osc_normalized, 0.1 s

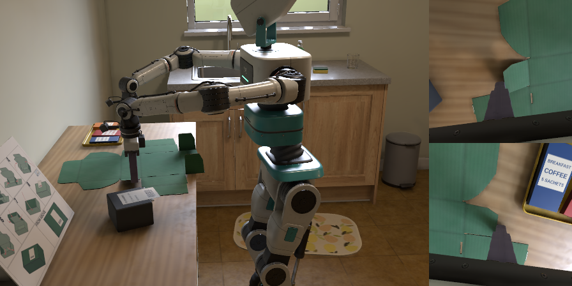R 584 -210 13, 0 -1 -100, -1 -100 1, 0. L 585 196 38, 0 -10 -100, 0 -100 10, 0. Base. Camera 562 1748 727, -15 -93 -35, -98 17 -2

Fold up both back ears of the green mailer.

[0.000, 0.000, 0.000, 0.000, 0.000, 0.000, 0.99, -0.001, -0.046, 0.040, -0.076, 0.002, -0.012, 1.00, 0.000, 0.000, 0.000]
